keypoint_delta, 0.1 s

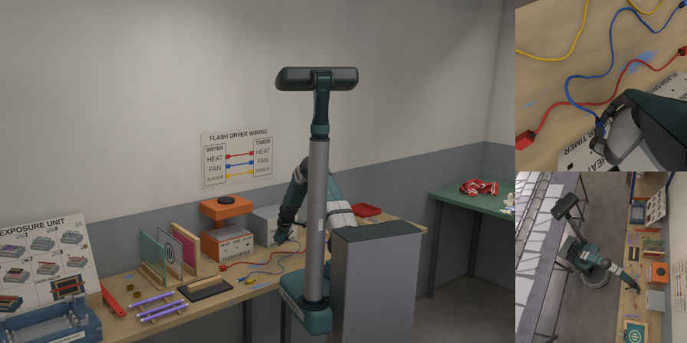R 139 863 2039, 30 49 82, -64 74 -21, 2, tips 18 34 106, 18 57 108, 6 45 63. Base. Camera 936, 0 26 97, 100 -1 0

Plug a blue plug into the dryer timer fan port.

R485512512477499508486494507t503517489i504484488m500499501
